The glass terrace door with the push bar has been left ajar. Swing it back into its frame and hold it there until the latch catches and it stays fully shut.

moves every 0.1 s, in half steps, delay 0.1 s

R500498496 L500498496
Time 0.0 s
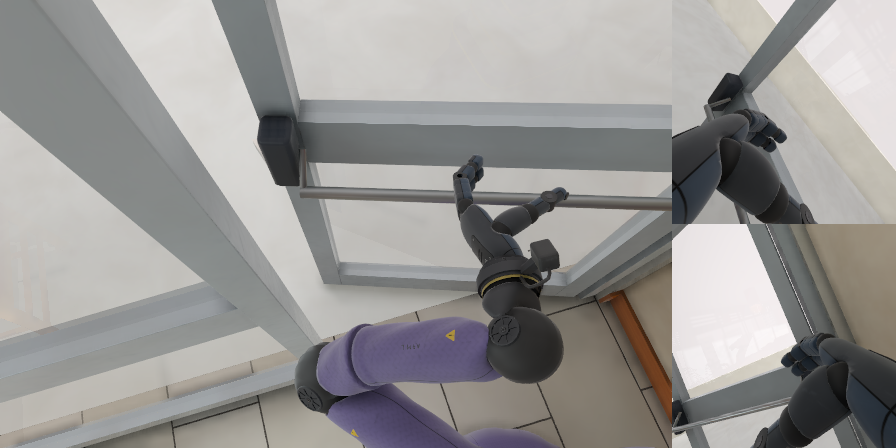C568 R668676263411526538528465590083t517489604i526592607m507592607e697735181 L538638320560518578578467447083t517511604i526408607m507408607e479677268

E509510
E529532
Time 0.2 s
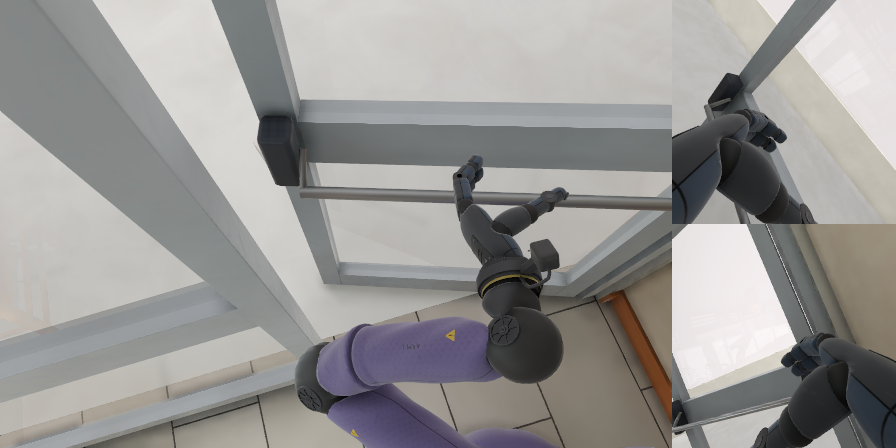C568 R668676262411526538528465590083t517489604i526592607m507592607e697735181 L537639320560518578578467447083t517511604i526408607m507408607e479677268

R500498498 E552557
E563570
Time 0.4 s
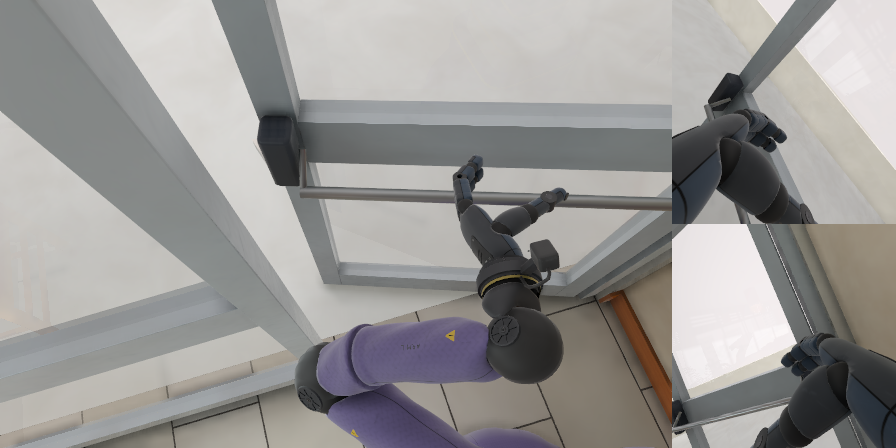C568 R668676262411526538528465590083t517489604i526592607m507592607e697735180 L537639320560518578578467447083t517511604i526408607m507408607e479677268

E553559
hold
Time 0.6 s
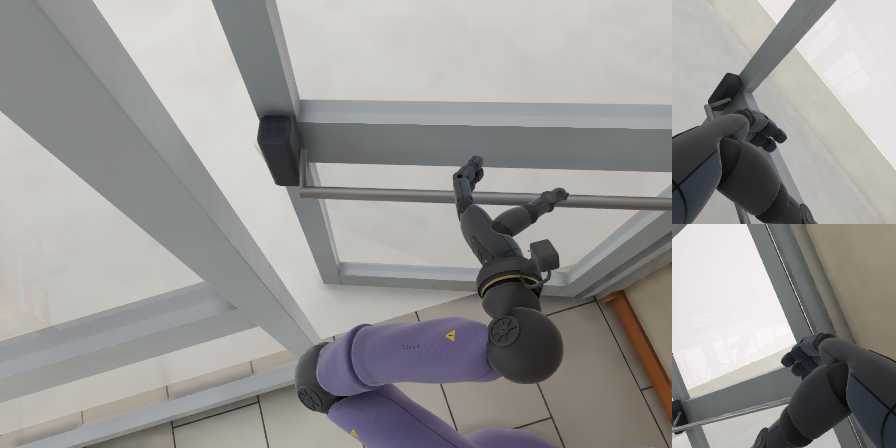C568 R668677263411526538528466590083t517489604i526592607m507592607e697735181 L538639320560518578578467447083t517511604i526408607m507408607e479677268

hold
hold
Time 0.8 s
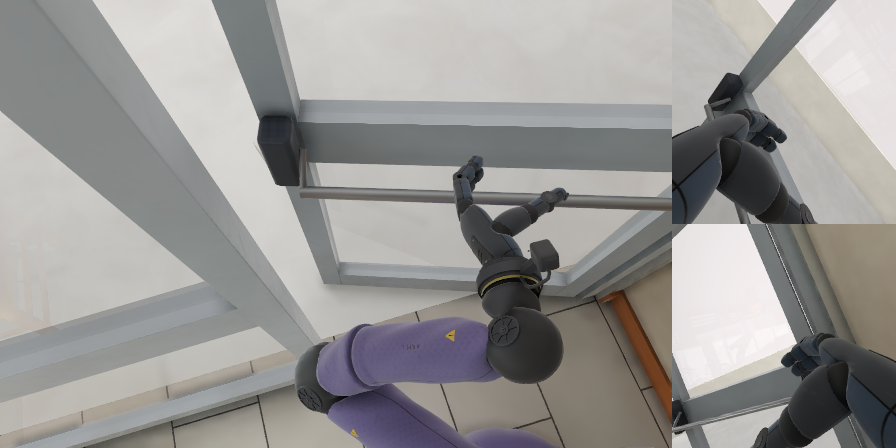C568 R668677263411526538528466590083t517489604i526592607m507592607e697735181 L538639320560518578578467447083t517511604i526408607m507408607e479677268

hold
hold
hold
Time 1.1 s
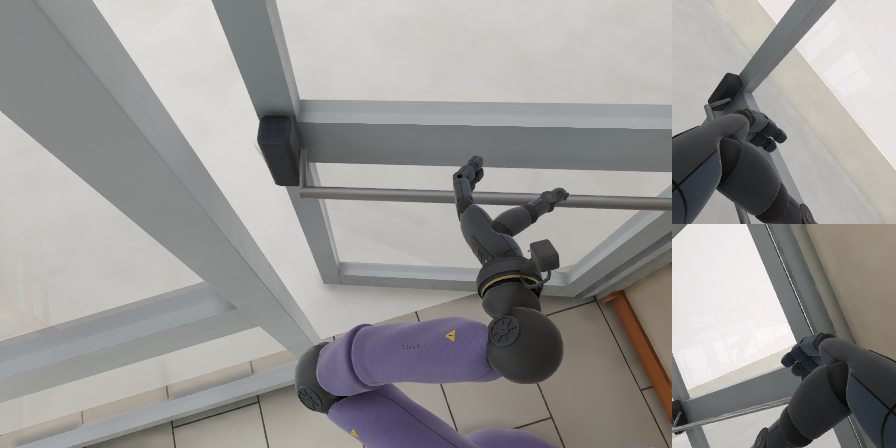C568 R668677263411526538528465590083t517489604i526592607m507592607e697735181 L538639320560518578578467447083t517511604i526408607m507408607e479677268

hold
R501494496e506494495 L499492496
R499484496e519476487 L499484496e502488501
R499470496e527458479 L499470496e502476501
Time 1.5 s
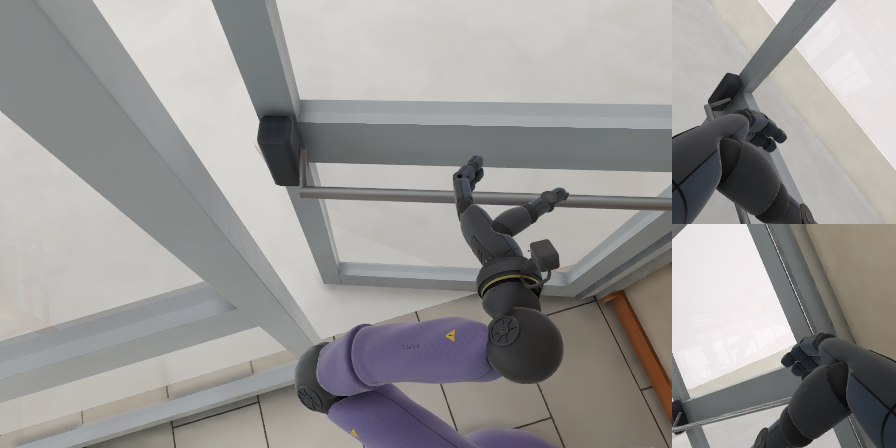C568 R668676263411526538528466590083t517489604i526592607m507592607e698734180 L537638320560518578578467447083t517511604i526408607m507408607e479677268

R499460496e528444477 L500458494e500464500
R499450496e527436481 L500448494e497448495
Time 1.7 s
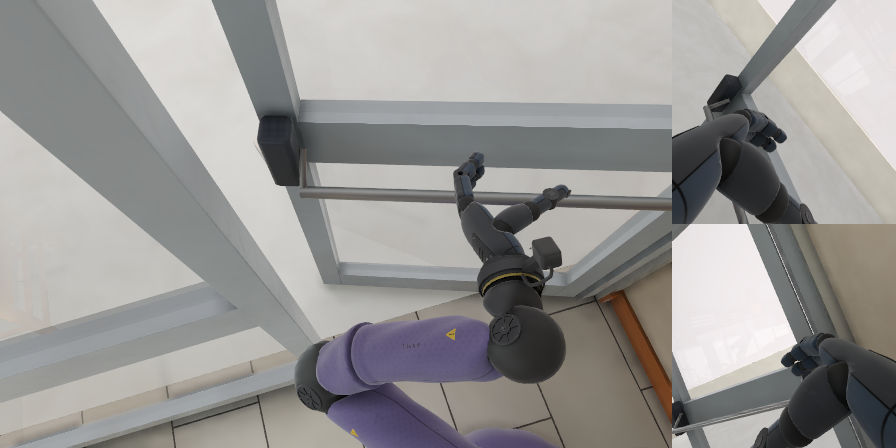C568 R668673262411526538528465590083t517489604i526592607m507592607e701730178 L537635320560518578578467447083t517511604i526408607m507408607e479674269

R499444496e525434487 L499444496e494440492
R501450496e516440490 L501448498e496446492
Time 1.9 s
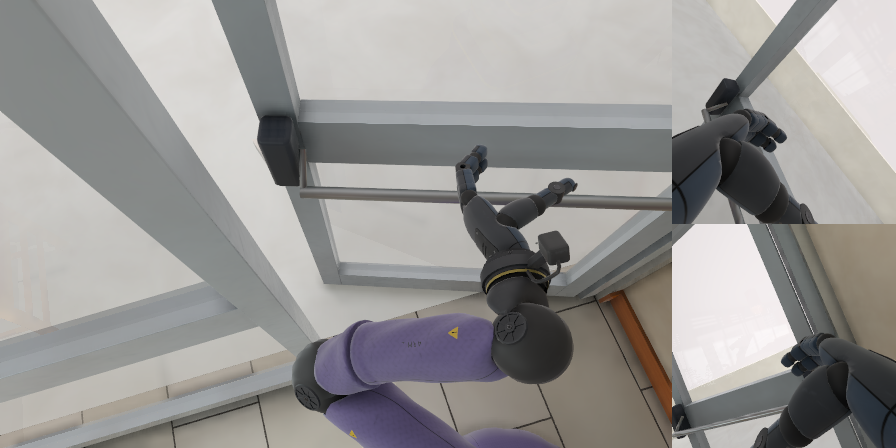C568 R668668262411526538528465590083t517489604i526592607m507592607e703723176 L537630320560518578578467447083t517511604i526408607m507408607e479669268

R501456498e510446488 L501456498e497454495
R501458498e507448490 L501458498e497458495
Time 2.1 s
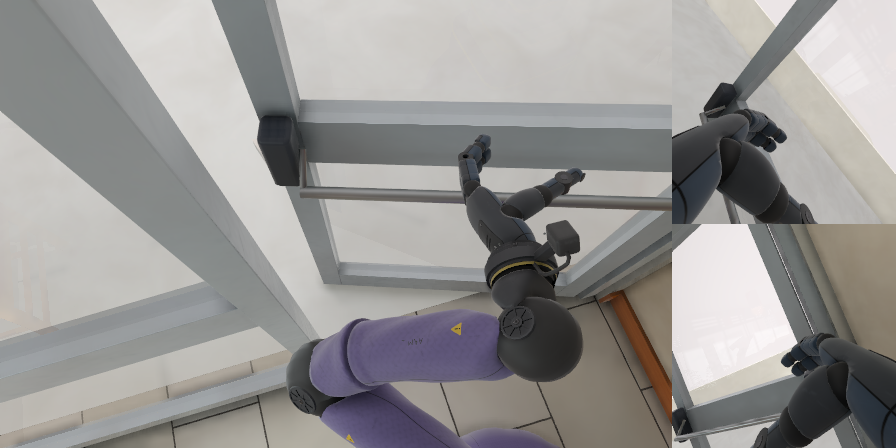C568 R668662262411526538528465590083t517489604i526592607m507592607e705716175 L537625320560518578578467447083t517511604i526408607m507408607e478663267

R501456498e507448490 L501456498e497456495
R501458498e507448490 L499456496e497456495
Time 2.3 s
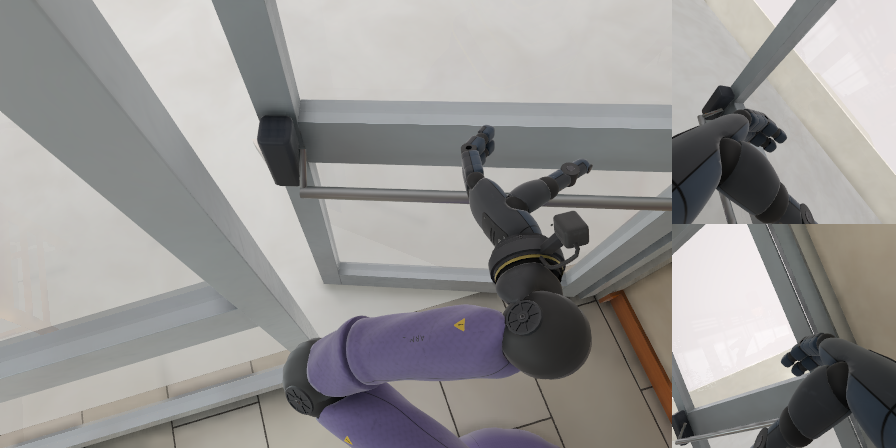C568 R668658262411526538528465590083t517489604i526592607m507592607e706711174 L537620320560518578578467447083t517511604i526408607m507408607e478658267

R501458496e507448490 L499458496e499458496
R501456496e507448492 L501456498e499456497
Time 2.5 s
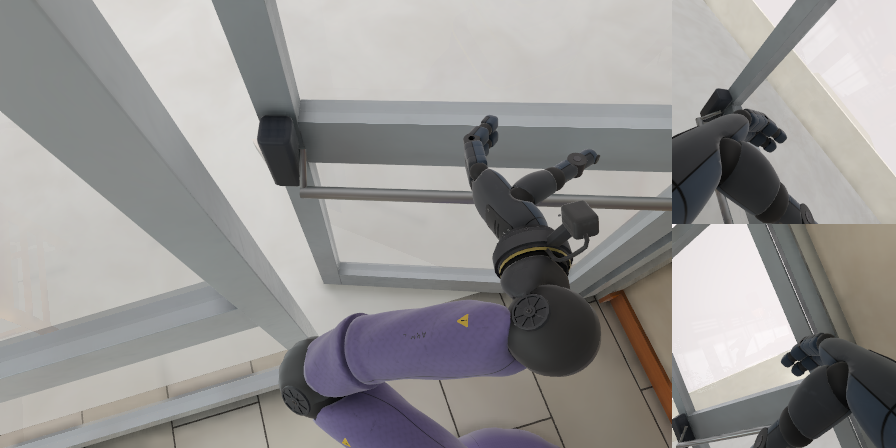C568 R668654262411526538528465590083t517489604i526592607m507592607e707705172 L537616320560518578578467447083t517511604i526408607m507408607e478653266

R501456498e507448492 L501454498e499456497
R501456498e507446492 L501456498e501456498
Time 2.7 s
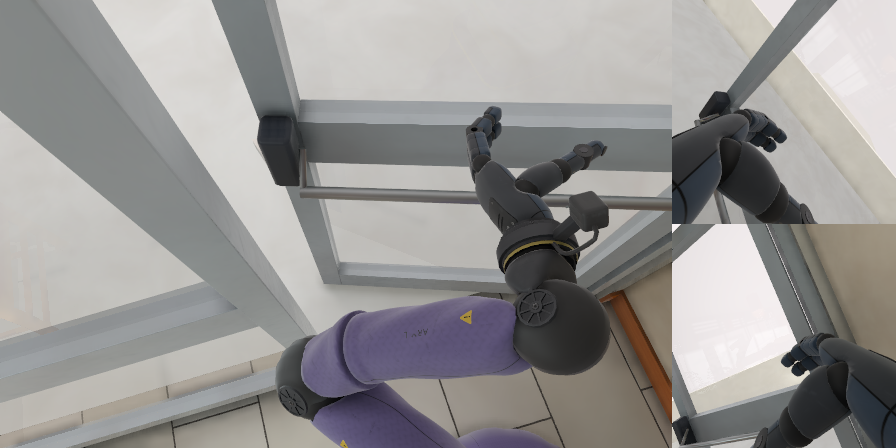C568 R668649262411526538528465590083t517489604i526592607m507592607e708699171 L537611320560518578578467447083t517511604i526408607m507408607e478649266

R501458498e509446490 L501456498e502460501
R501462498e509448490 L501460498e505468506
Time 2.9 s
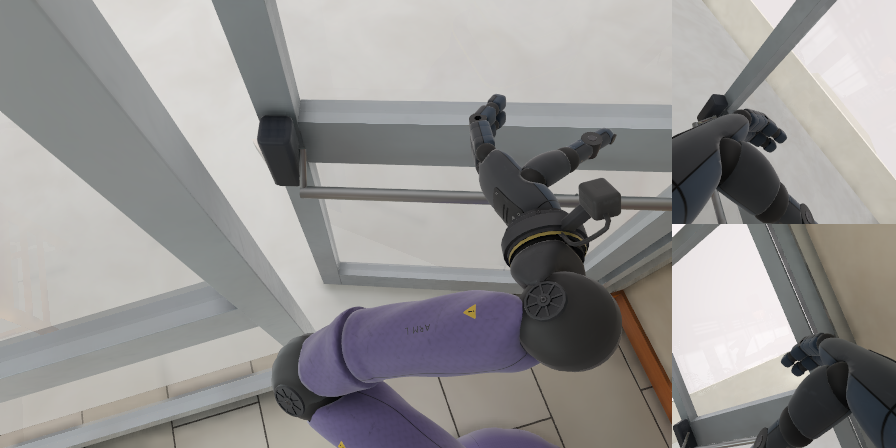C568 R668645262411526538528465590083t517489604i526592607m507592607e709694170 L537607320560518578578467447083t517511604i526408607m507408607e478644266

R501472498e504454487 L501470496e513486512
R501484498e505470489 Le514502515
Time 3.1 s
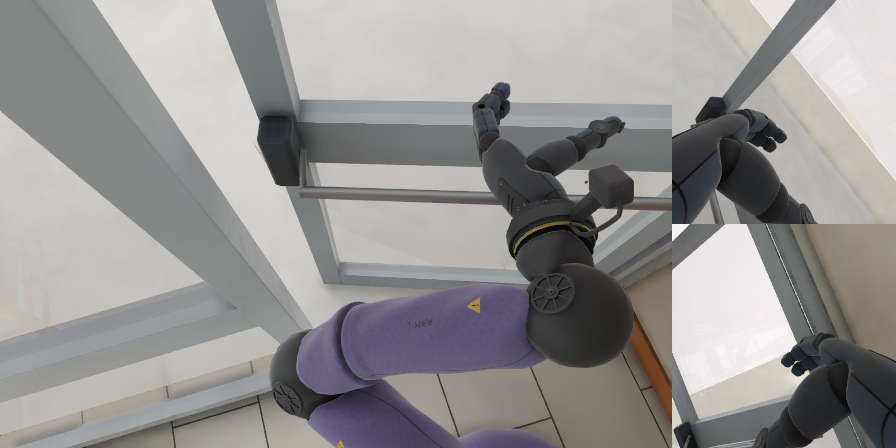C568 R668641262411526538528465589083t517489604i526592607m507592607e710688169 L537603320560518578578467447083t517511604i526408607m507408607e478640267

Re506488494 L501496498
hold
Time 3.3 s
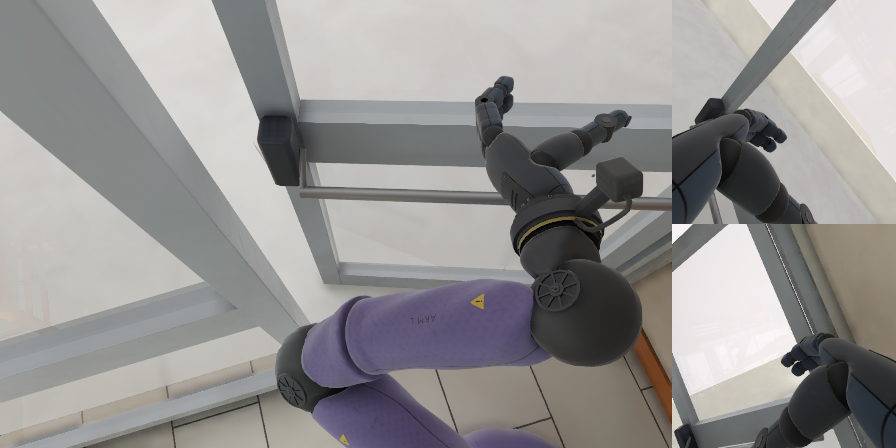C568 R668639263411526538528465589083t517489604i526592607m507592607e710684168 L537601320560518578578467447083t517511604i526408607m507408607e480640268

R499496496
hold
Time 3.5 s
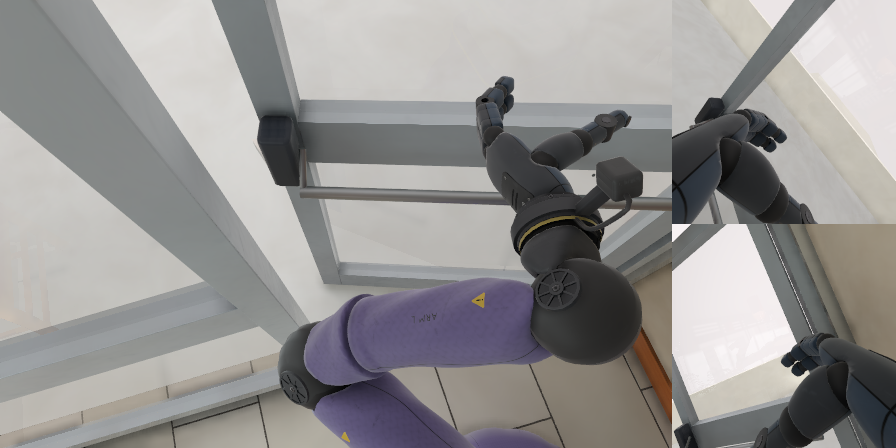C568 R668639263411526538528465590083t517489604i526592607m507592607e711684168 L538601321560518578578467447083t517511604i526408607m507408607e480641268

hold
L499496496t512493502i500496499m500496499
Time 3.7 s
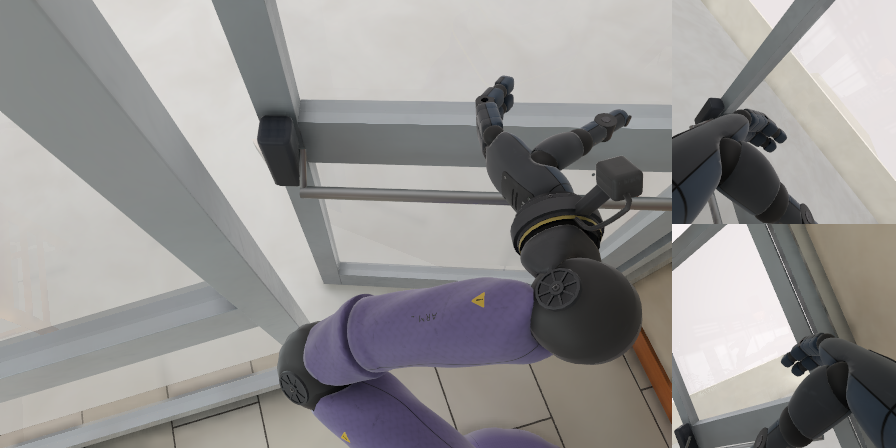C568 R668639263411526538528465590083t517489604i526592607m507592607e711684167 L538601321560518578578467447083t517511604i526408607m507408607e480641268

Lt538470499i500487496m500487496
Lt551443485i500477491m500477491
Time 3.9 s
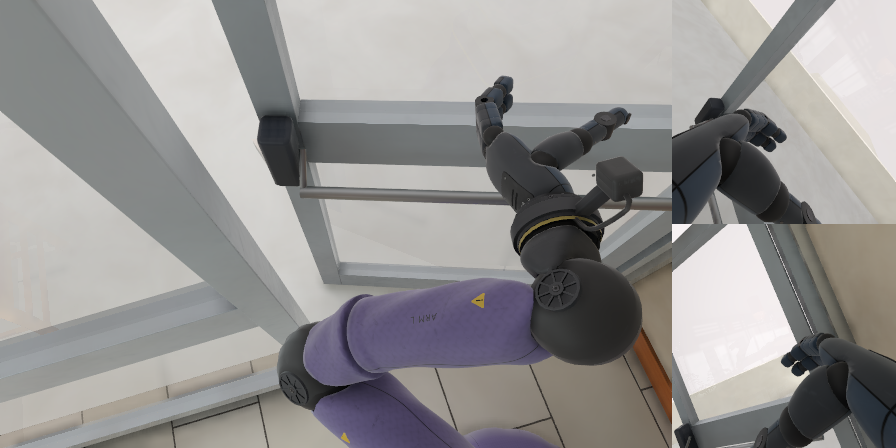C568 R668639262411526538528465589083t517489604i526592607m507592607e711684167 L538601320560518578578467447083t523508605i526406606m507406606e480640268

Lt538425467i500469482m500469482
Lt505426460i500475482m500475482
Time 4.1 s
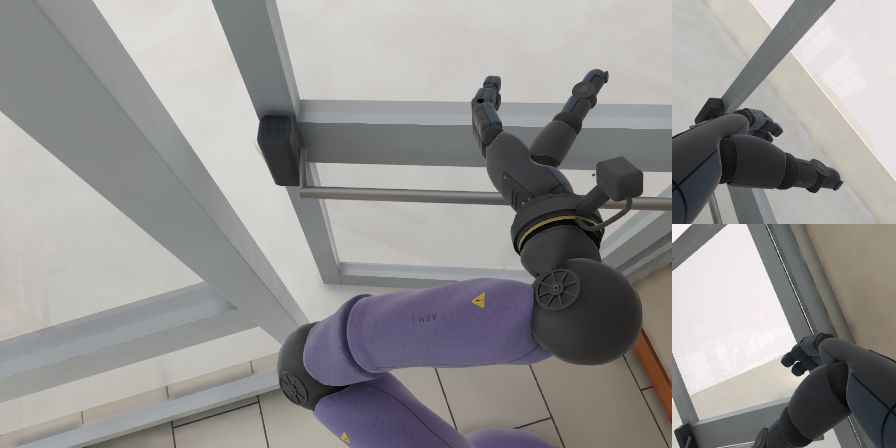C568 R668639262411526538528465589083t517489604i526592607m507592607e711684167 L538601320560518578578467447069t561476600i526392601m507392601e480640268

Lt486450470i500486489m500486489
Lt486477486i500493493m500493493
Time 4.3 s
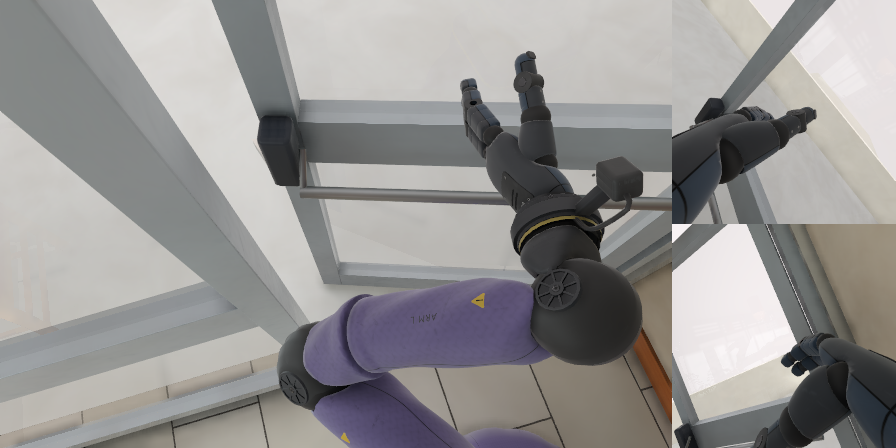C568 R668639262411526538528465589083t517489604i526592607m507592607e711684167 L538601320560518578578467447038t569429572i526375589m507375589e480640268

Lt490492497i500501501m500501501
Lt497499501i500515511m500515511
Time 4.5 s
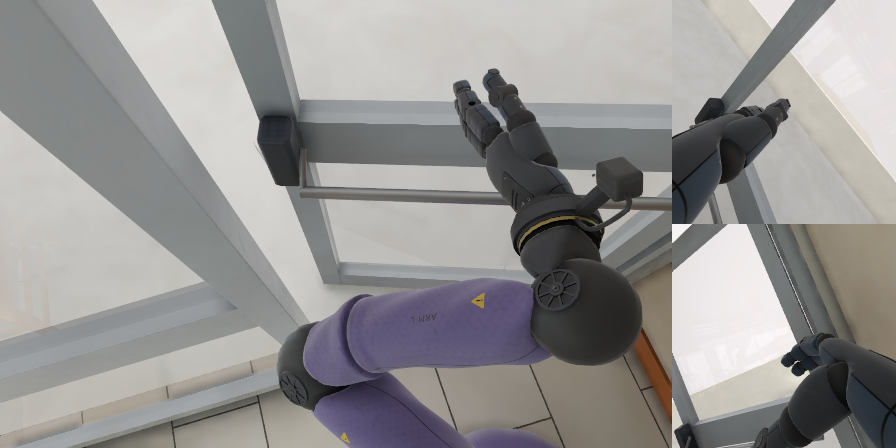C568 R668639262411526538528465589083t517489604i526592607m507592607e711684167 L538601320560518578578467447029t558416565i526372586m507372586e480640268

Lt500501502i500535517m500535517
Lt501503503i500538513m500538513
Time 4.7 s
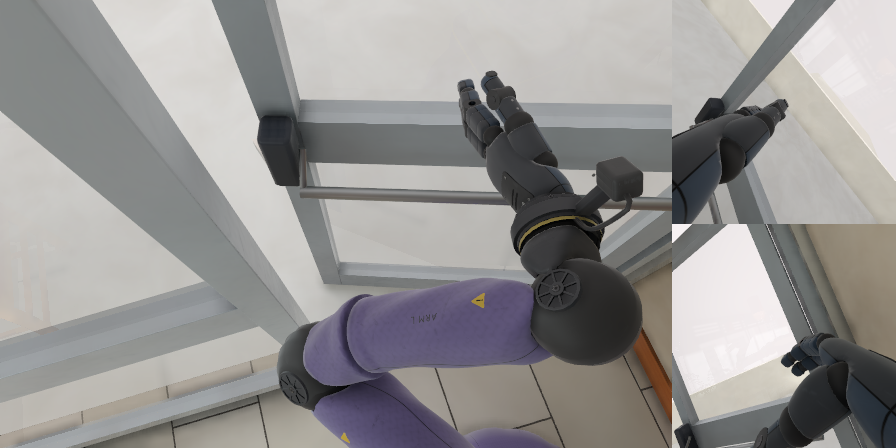C568 R668639262411526538528465589083t517489604i526592607m507592607e711684167 L538601320560518578578467447020t556415565i526380593m507380593e480640268

Li500535505m500535505
Lt501502501
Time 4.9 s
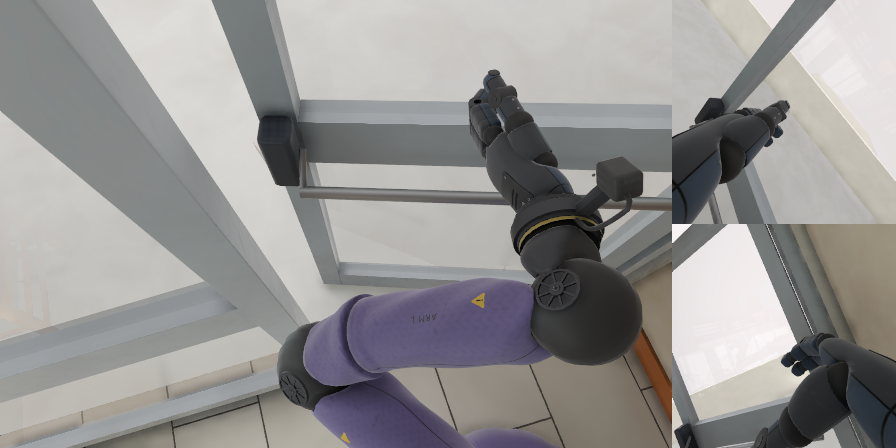C568 R668639262411526538528465589083t517489604i526592607m507592607e711684167 L538601320560518578578467447000t557417567i526406603m507406603e480640268

Lt502502501i500511499m500511499
Lt502501500
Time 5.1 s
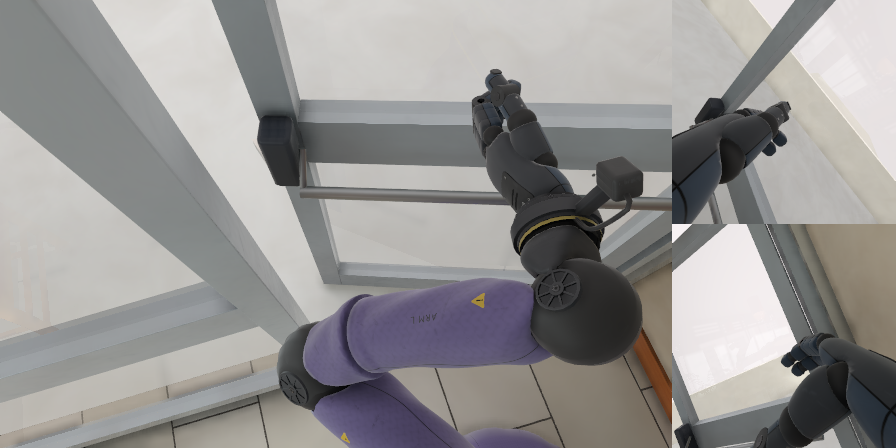C568 R668639262411526538528465589083t517489604i526592607m507592607e711684167 L538601320560518578578467447000t557418568i526419602m507419602e480640268

hold
L496508501501504504500
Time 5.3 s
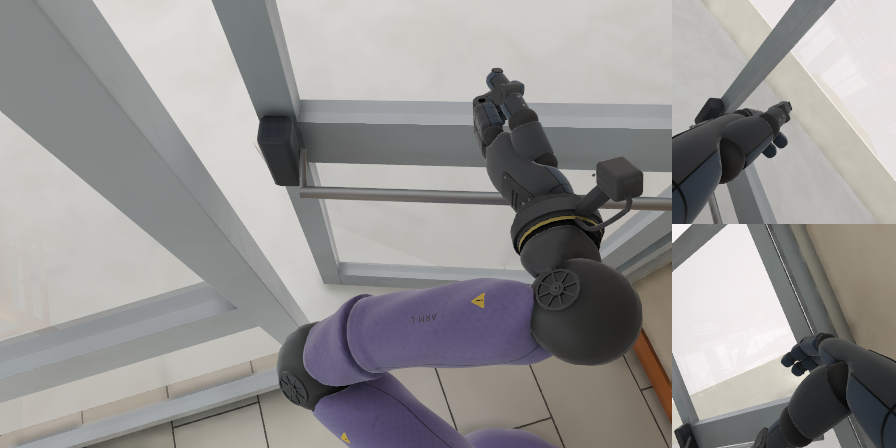C568 R668639262411526538528465589083t517489604i526592607m507592607e711684167 L538601320560518578578467447000t559419568i526421602m507421602e480640268

L487524507500508513500
L479548514500512521500
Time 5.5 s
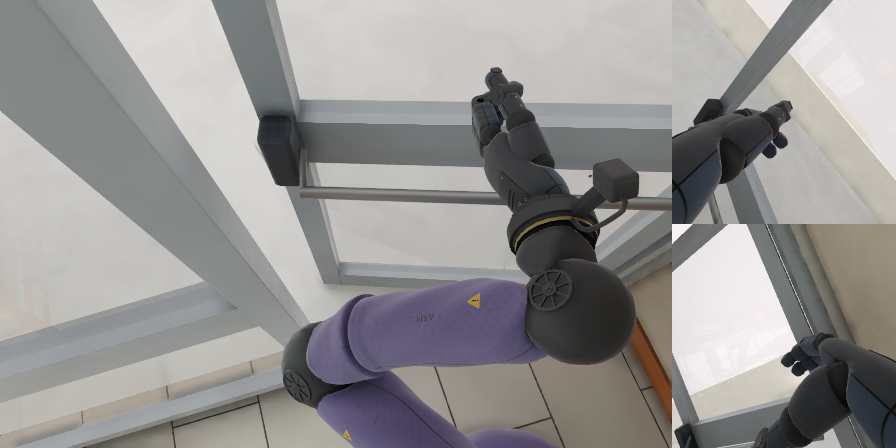C568 R668639262411526538528465589083t517489604i526592607m507592607e711684167 L537602321562519576578469445000t559419568i526421602m507421602e481643269

L471566520502514528500
L465578525501516530500
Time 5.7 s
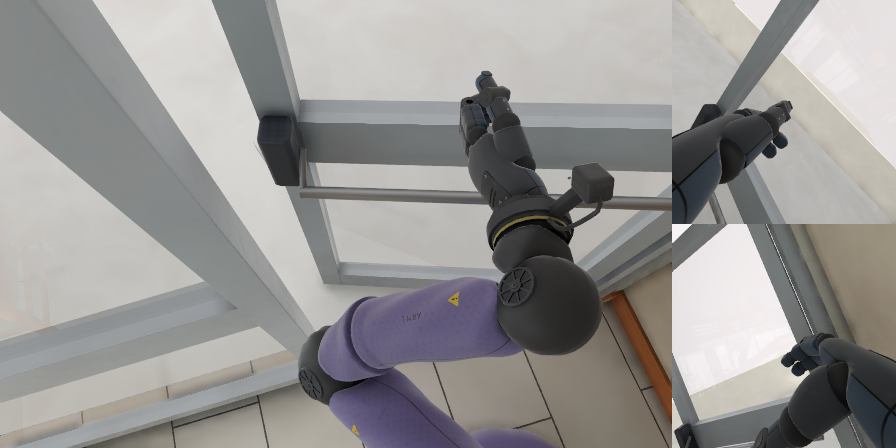C568 R668639263411526538528465590083t517489604i526592607m507592607e711684167 L535609323563525573577476441000t559419568i526421602m507421602e484652270

L464580527501516532500
L464584527501516532500
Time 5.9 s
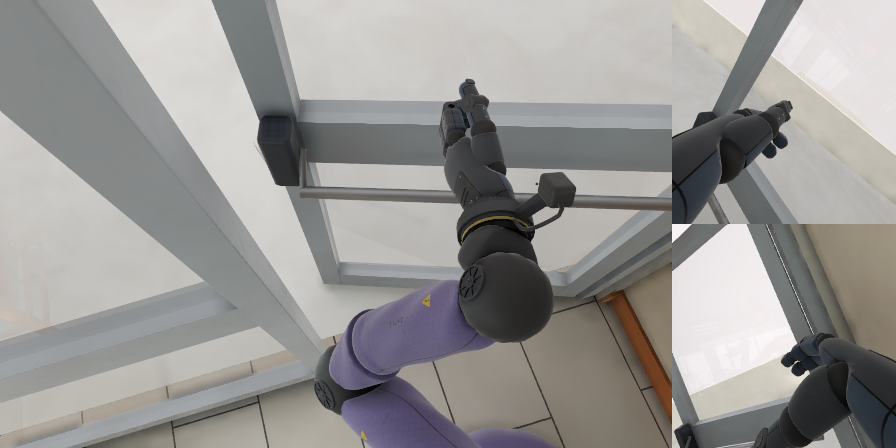C568 R668639263411526538528465590083t517489604i526592607m507592607e711684167 L531618326565531569575485436000t559419568i526421602m507421602e487665267

L463588526501516532500
L463588526501516530500e507562437
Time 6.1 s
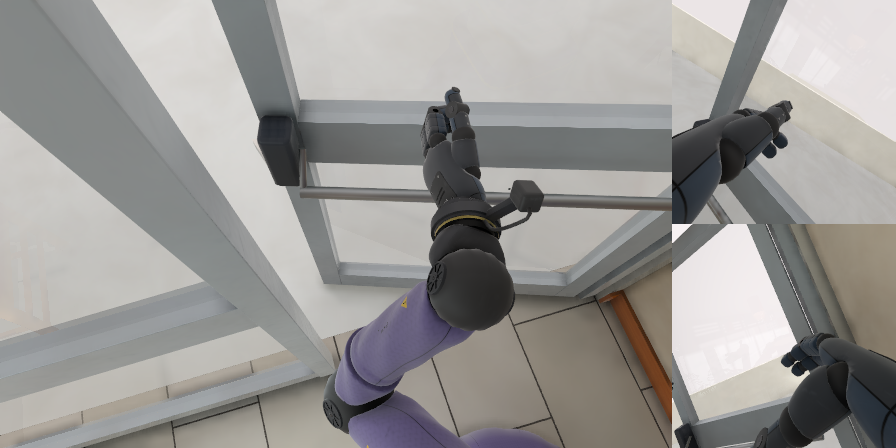C568 R668639262411526538528465590083t517489604i526592607m507592607e711684167 L527627329565539565573494432000t559419568i526421602m507421602e489674262

L464588527501516530500
L464588527501516530500
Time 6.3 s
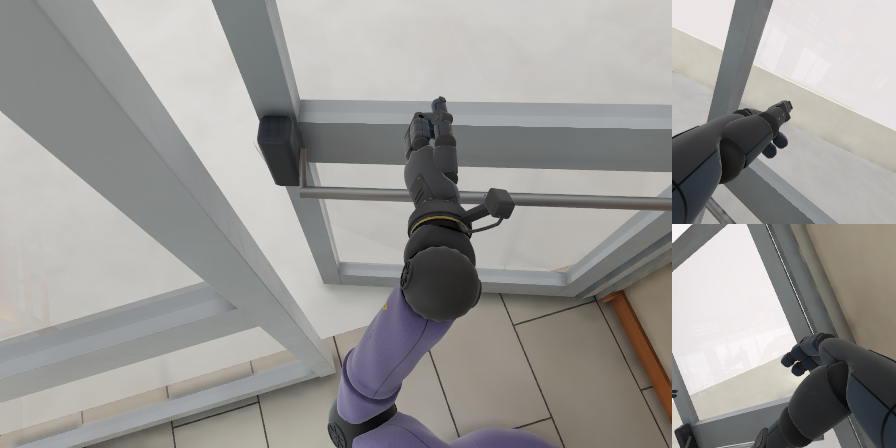C568 R668639262411526538528465590083t517489604i526592607m507592607e711684167 L524635331565544563570500428000t559419568i526421602m507421602e490681255

L464586527502514528500
L464586527502514528500
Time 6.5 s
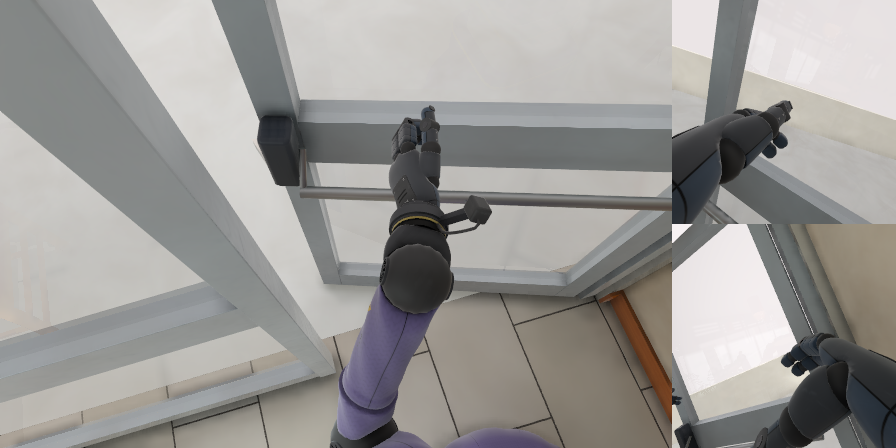C568 R668639262411526538528465590083t517489604i526592607m507592607e711684167 L519647335563552558564509423000t559419568i526421602m507421602e491686249

L466588527500514527500
L466588527500514527500
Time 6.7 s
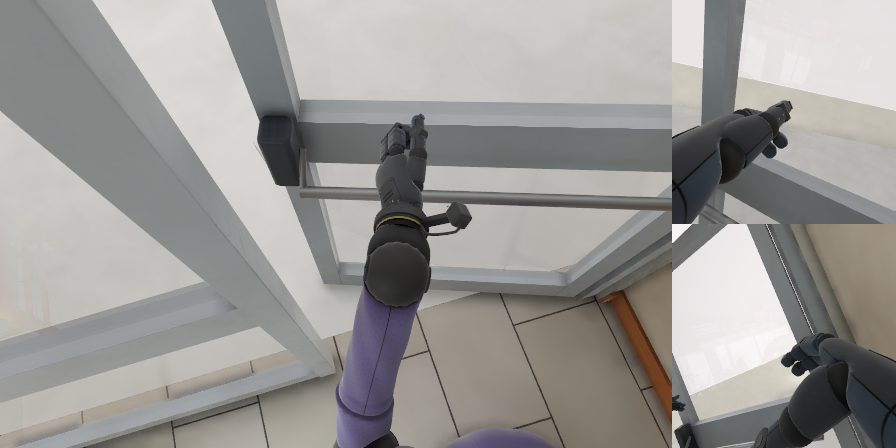C568 R668639262411526538528465590083t517489604i526592607m507592607e711684167 L515657338560558555558516420000t559419568i526421602m507421602e491689244

L466588527500516527500
L464588527501516525500e484494478
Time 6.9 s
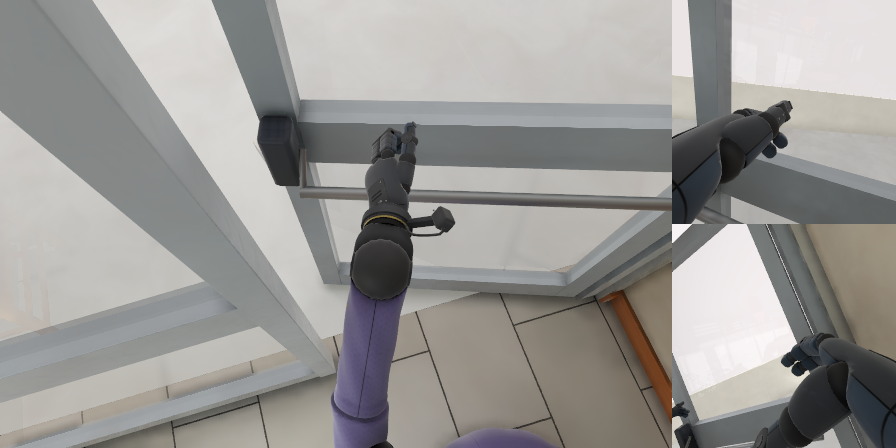C568 R668639262411526538528465589083t517489604i526592607m507592607e711684167 L512667342557564552552521417000t559419568i526421602m507421602e490690240

L464586527501514525500e484490485
L464586527502514528500e485488493
